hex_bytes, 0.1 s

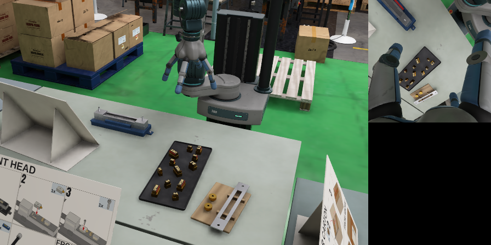R 38 569 1286, 0 100 0, 95 0 -32, 160, tips 0 -93 158, 124 0 138, 0 93 158, -124 0 138. Base. Camera 1703, 2 50 87, 100 -4 0

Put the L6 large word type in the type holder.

7B17EA80A8007FD8390008008198008008008008007E7800800800800800800800
